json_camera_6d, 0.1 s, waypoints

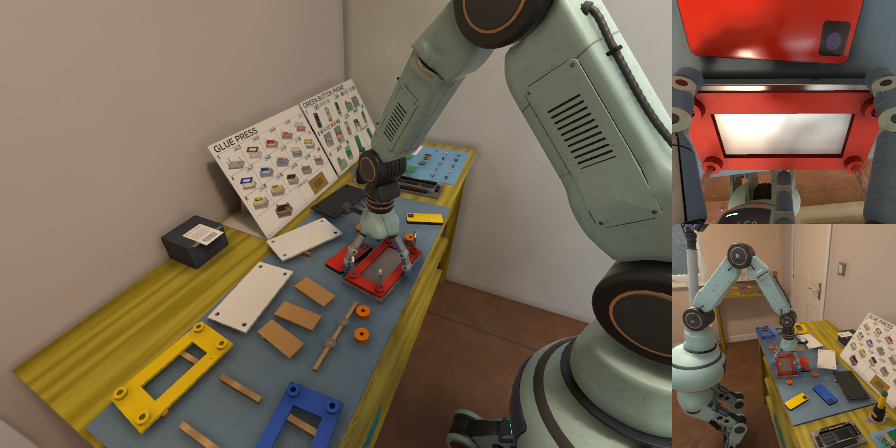R 103 84 800, 4 81 58, 93 -24 27, 142, tips 0 -83 146, 72 42 146, -71 41 146. Base. Camera 575, -5 -82 -58
{"arm": {"position": [0.103, 0.084, 0.800], "rotation": [-0.361, -0.533, 0.765, 0.932, -0.241, 0.272], "gripper": 0.142, "thumb": [0.000, -0.083, 0.146], "index": [0.072, 0.042, 0.146], "middle": [-0.071, 0.041, 0.146]}, "base": [0.000, 0.000, 0.000]}

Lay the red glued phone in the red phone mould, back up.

{"arm": {"position": [0.102, 0.079, 0.796], "rotation": [-0.361, -0.530, 0.768, 0.932, -0.240, 0.272], "gripper": 0.142, "thumb": [0.000, -0.080, 0.146], "index": [0.069, 0.040, 0.146], "middle": [-0.069, 0.039, 0.146]}, "base": [-0.001, 0.000, 0.000]}
